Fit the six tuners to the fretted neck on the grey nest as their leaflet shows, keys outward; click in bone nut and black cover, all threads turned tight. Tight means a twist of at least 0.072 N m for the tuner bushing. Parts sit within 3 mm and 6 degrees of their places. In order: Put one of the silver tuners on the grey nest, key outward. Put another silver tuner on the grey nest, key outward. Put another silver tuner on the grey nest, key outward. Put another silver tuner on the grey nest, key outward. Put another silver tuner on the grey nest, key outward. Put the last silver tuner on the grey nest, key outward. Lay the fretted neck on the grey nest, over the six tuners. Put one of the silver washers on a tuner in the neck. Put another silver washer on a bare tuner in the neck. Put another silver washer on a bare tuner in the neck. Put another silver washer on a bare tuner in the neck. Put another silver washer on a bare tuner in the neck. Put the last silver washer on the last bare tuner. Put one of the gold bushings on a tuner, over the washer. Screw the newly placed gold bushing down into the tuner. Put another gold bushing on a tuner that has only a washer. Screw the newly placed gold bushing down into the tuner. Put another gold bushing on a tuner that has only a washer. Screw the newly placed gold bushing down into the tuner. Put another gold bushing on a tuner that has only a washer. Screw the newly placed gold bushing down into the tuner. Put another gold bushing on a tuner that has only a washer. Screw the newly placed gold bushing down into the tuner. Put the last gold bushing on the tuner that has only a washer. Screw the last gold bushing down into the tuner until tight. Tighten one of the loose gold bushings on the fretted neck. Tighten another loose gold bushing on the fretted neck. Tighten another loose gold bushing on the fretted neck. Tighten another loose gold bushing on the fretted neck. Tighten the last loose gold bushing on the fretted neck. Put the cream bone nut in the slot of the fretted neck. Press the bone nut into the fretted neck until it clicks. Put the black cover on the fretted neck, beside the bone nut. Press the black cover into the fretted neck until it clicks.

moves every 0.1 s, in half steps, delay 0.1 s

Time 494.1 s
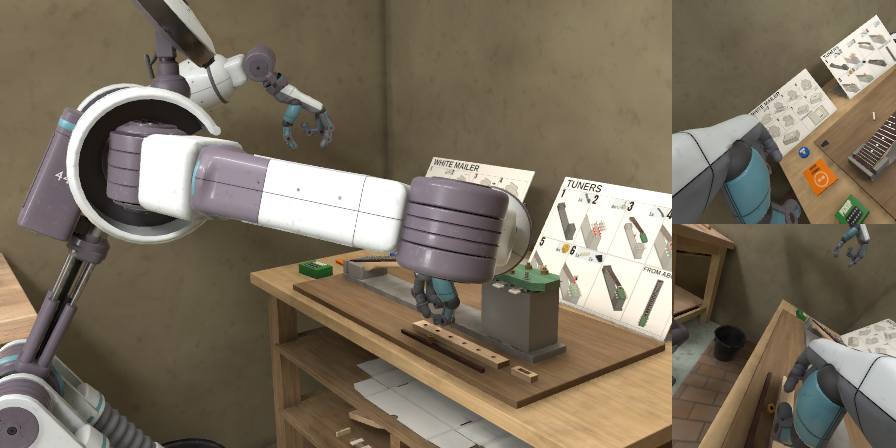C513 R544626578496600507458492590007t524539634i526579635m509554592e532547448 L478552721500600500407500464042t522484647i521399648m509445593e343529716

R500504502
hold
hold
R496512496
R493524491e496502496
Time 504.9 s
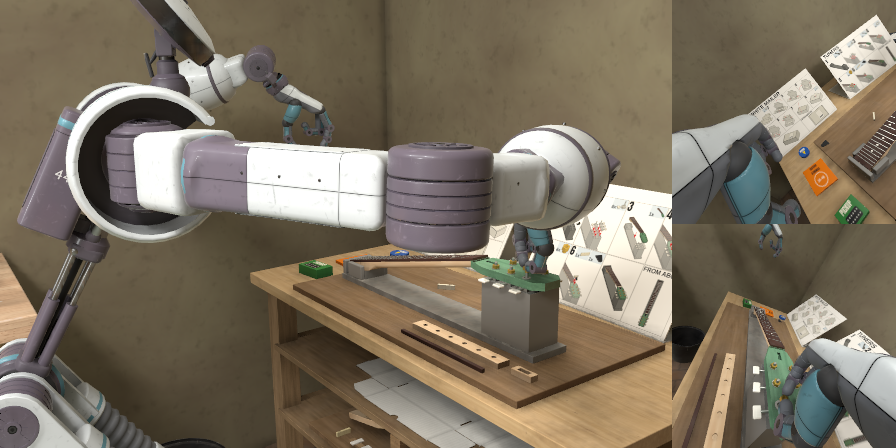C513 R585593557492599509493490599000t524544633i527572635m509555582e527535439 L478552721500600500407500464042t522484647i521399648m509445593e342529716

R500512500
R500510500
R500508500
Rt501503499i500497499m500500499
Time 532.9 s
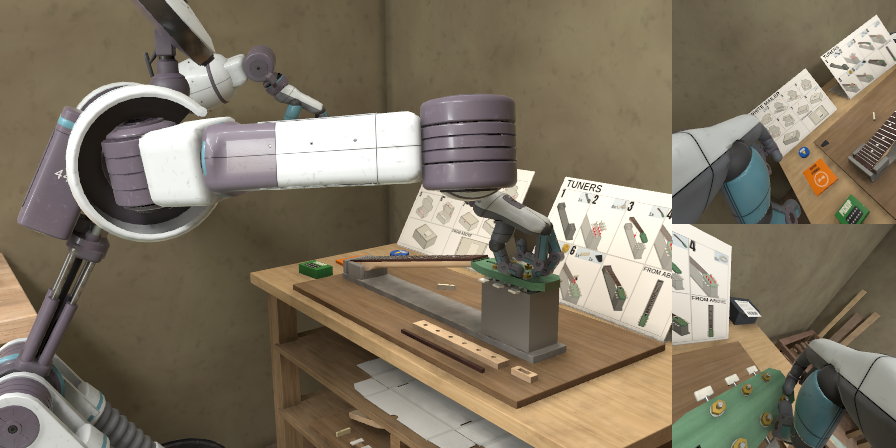C513 R584597556506600496584492447005t525541633i527575636m509556579e539524462 L478553721500600500407500464042t522484647i521399648m509445593e342529716

R502500498500440502500m500500507e470492433
R502500498502410502500m500500508
R500498496502400500500m500500507e440504388
R500498496504400500500m500499505
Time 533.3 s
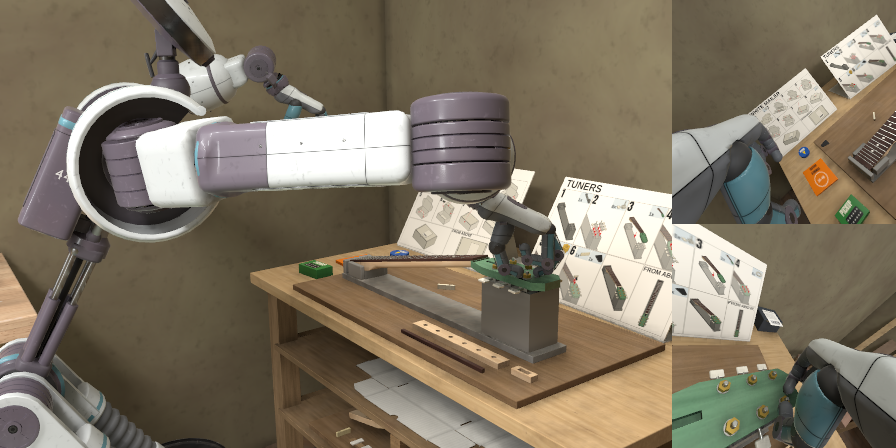C513 R585597556506600497598493481005t524541633i527576636m509555587e534523451 L478553721500600499407500464042t522484647i521399648m509445593e342529716

R502498500504406500500m500500502e444506415
R504498500504414502500m500500502e454496436
R504500500504426502500e468486457
R504500502506434503500
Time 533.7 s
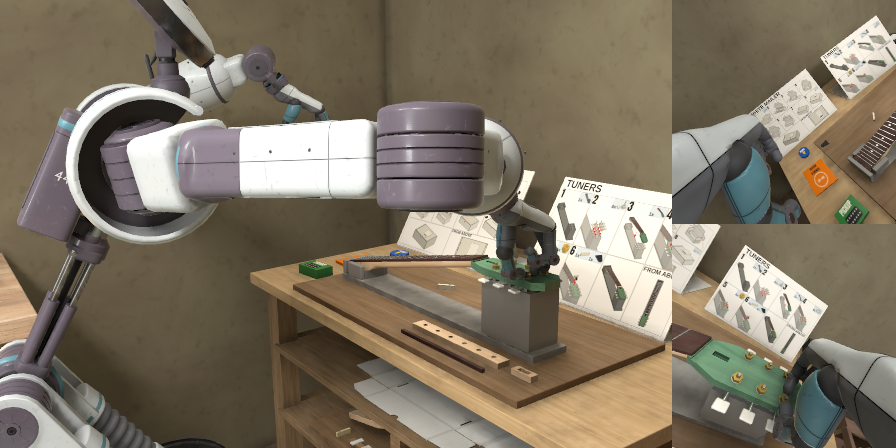C513 R585597556506600501588494547004t524541633i526576636m509555592e524523434 L478552721500600500407500464042t522484647i521399648m509445593e343529716

R502502502504440502500
R504498500504442502500
R502498500504444502500e502500502
R502498502504446502500i500499500
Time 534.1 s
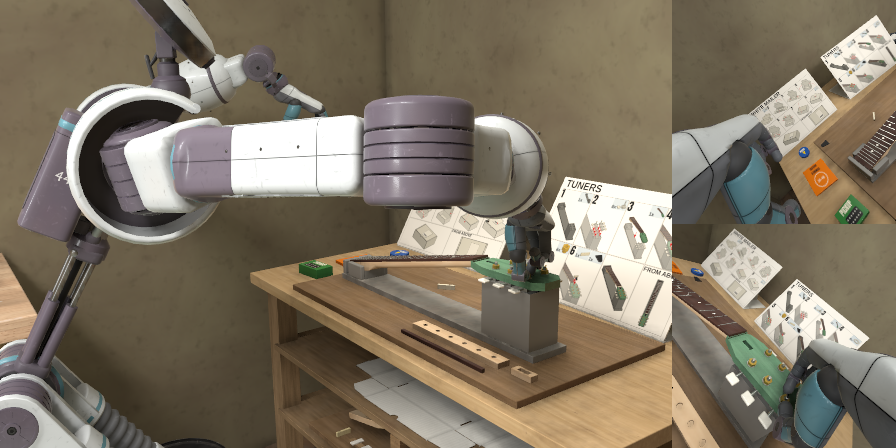C513 R585597556504600504558494581004t524541633i527576636m509555593e521522431 L478552721500600500407500464042t522484647i521399648m509445593e343529716

R504498504502444500500t500504500i500495500e509540507
R502502502502440502500t500505500
R500502502502442502500i501494500
R502498504502462502500t500499500i500498499
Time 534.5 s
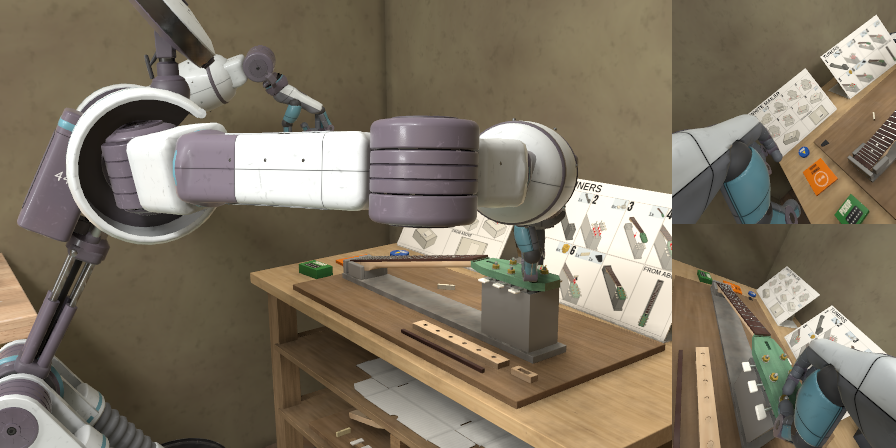C513 R585597557502600506520493598000t524544633i527573636m509555593e523528433 L478553721500600500407500464042t522484647i521399648m509445593e343530716

R500502502502488502500t501501498i501496497m500500498
R498502500500520502500m500499496
R498502498500544500500t501504499i501497499
R498500496500556500500t500505499i500496499m500500496
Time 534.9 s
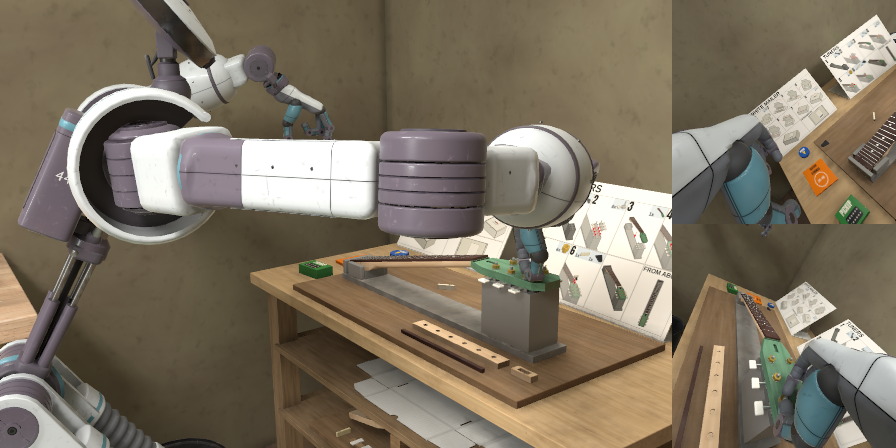C513 R586597557500600507510493599000t524543633i527571635m509555591e525530435 L478553721500600500407500464042t522484647i521399648m509445593e343530716

R496500496500558500500t500505498m500500496
R498502498500556498500t501505498i501495498m500500496e487474487
R498502498498556498500i501494497m500500496
R496502498498556498500t500506498i501493497m500500496e498482500
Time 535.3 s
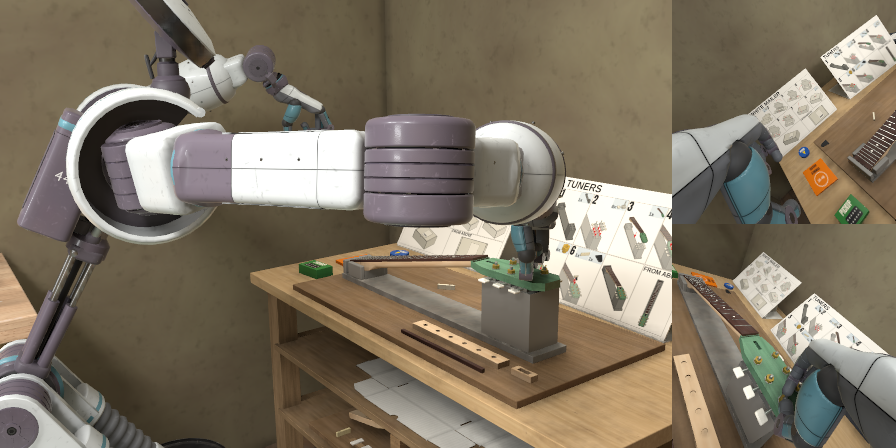C513 R586597556503600506549493587000t524544633i527571636m509554586e521525431 L478552721500600500407500464042t522484647i521399648m509445593e343529716

R496502500500558498500t500507497m500500496
R496502500500560498500m500501497
R498502500500568498500i502492496m500501498e522500528
R498502500498576498500m500501498
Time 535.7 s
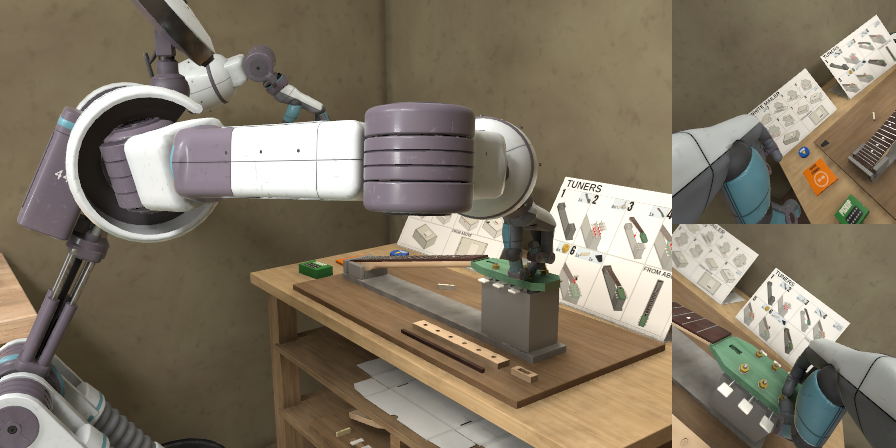C513 R585597556505600504580493559000t524544633i527572636m509555581e522524432 L478553721500600500407500464042t522484647i521399648m509445593e343529716

R496502502498584498500
R496502502498594500500e555492583
R498502502496600500500
R498502504496604498500e564492618
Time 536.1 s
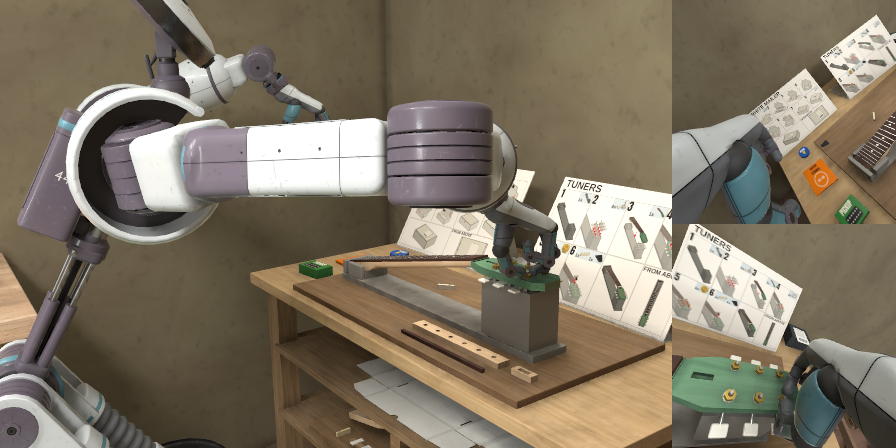C513 R585597555506600502600494503000t524544633i528572636m509556579e530523443 L478552721500600500407500464042t522484647i521399648m509445593e343529716

R498502504496586498500t500504498i500496498
R500500504494548499500t500501500i500499500
R500500500496498500500t501500500i500501500
R502502498498444500500t501499500e475494447
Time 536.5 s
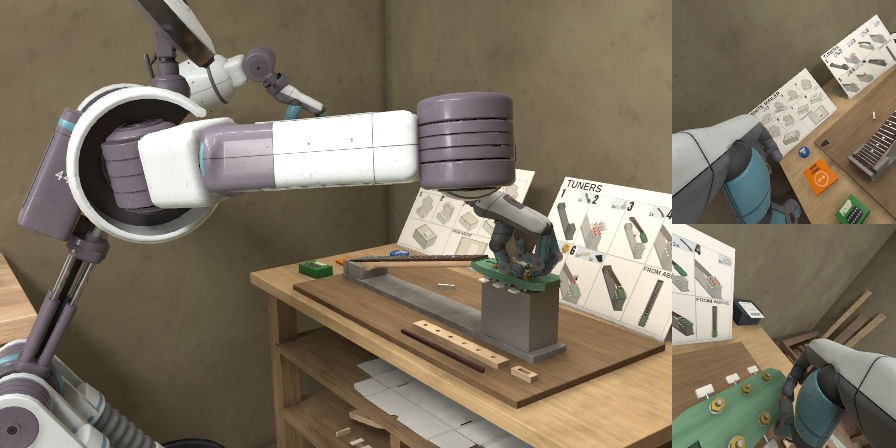C513 R584597556506600497585493448000t524544633i527571636m509556579e539523460 L478553721500600500407500464042t522484647i521399648m509445593e343529716

R502502496498410500500i500502500
R502500496500398500500t500498500i500502500e441500394
R502500498502400502500t500497500i500503500
R504500500504406502500t500497500
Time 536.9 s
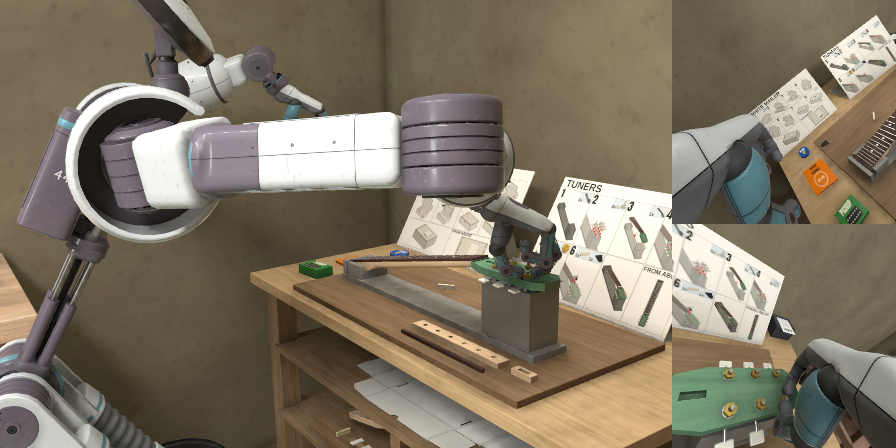C513 R585597556507600498600493500002t525542633i527573636m509556579e531523446 L477552721500600500407500464042t522484647i521399648m509445593e342529716

R504500500504414500500t500499500i500502500m500500502e455500438
R504498500506426501500m500499507e468486459
R502498502506434503500i499502500
R504498502504440502500
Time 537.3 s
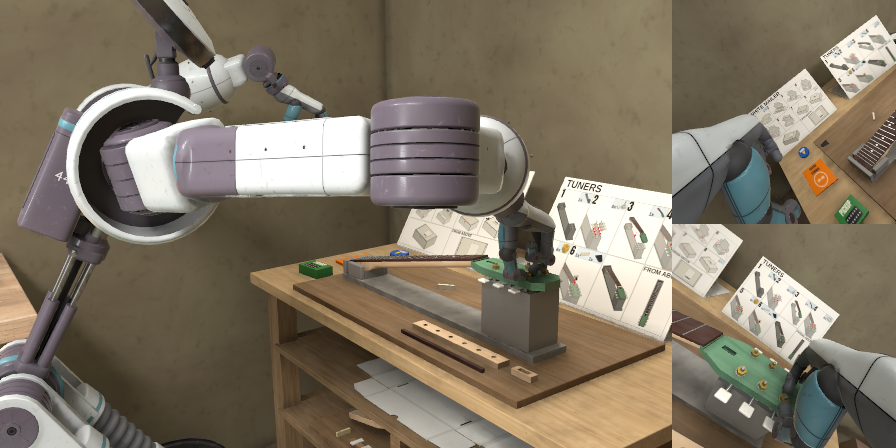C513 R585597556506600502581494558005t525540633i527575636m509555582e522522433 L478553720500600500407500464042t522484647i521399648m509445593e343529716

R504500500504444502500m500500504
R504498500504446502500i500499500m500500505
R502498502502446502500m500500506
R502498504502444500500t499504500i500496500e513532513
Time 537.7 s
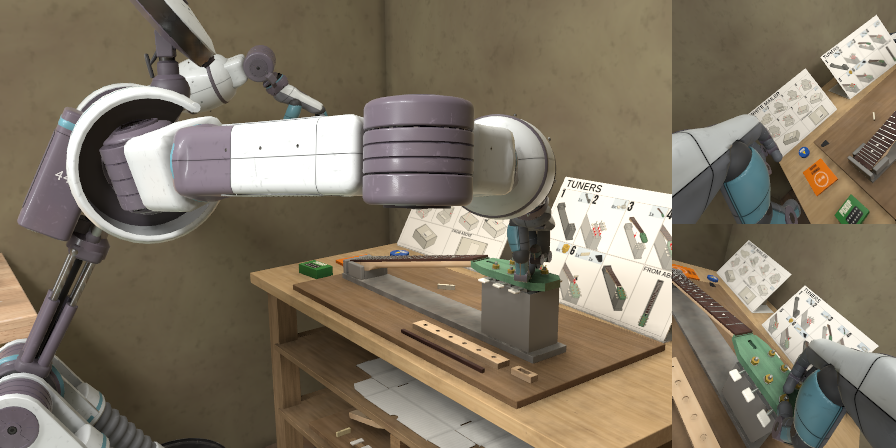C513 R585597556504600505550494586005t525540633i526576636m509554589e521522431 L478552721500600500407500464042t522484647i521399648m509445593e343529716

R502500504502442502500t500505500i501495500e515546513
R502502502502440502500i501495500m500500501
R500500502502458502500t500499500i500499500
R500500502502486502500t500501499i500497498
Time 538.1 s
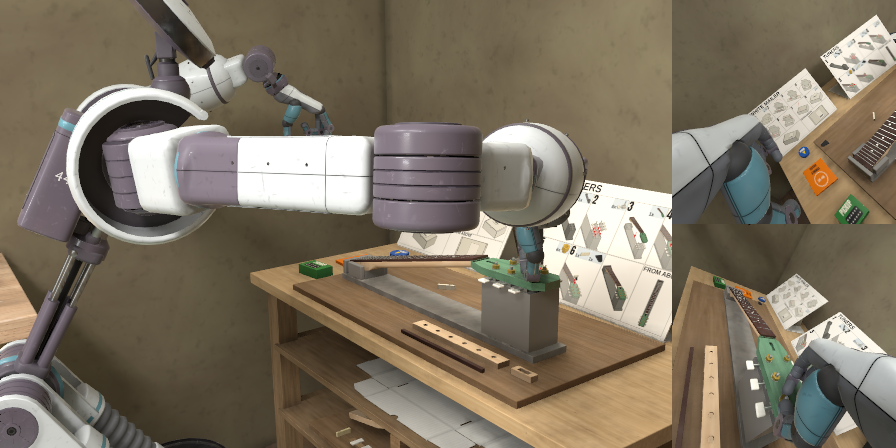C513 R586597557501600507511493599000t524544633i527573636m509554593e524530434 L478553721500600500407500464042t522484647i521399648m509445593e343530716

R500502500500518502500t500502498m500500497
R500502498500544500500t500503498i501496498m500499496
R498500496500558500500t500504499m500500496e478472474
R498500496500558500500t500504499i501495498m500500496
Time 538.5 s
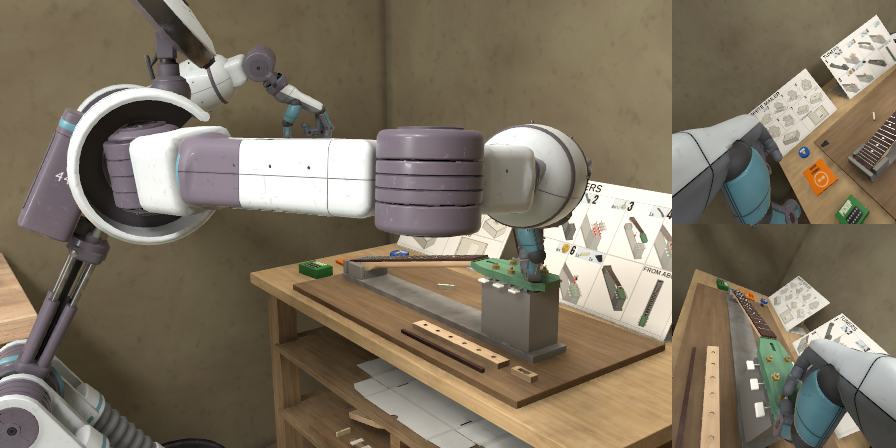C513 R586597557501600507519493598000t524543633i527572635m509554590e523529433 L478552721500600500407500464042t522484647i521399648m509445593e343530716

R498500498500556498500t501505499m500500496
R498500498498556498500t501505498i501494497m500500496e493476493
R498500498498556498500m500500496
R498502500500558498500t500506497i501492496m500500496
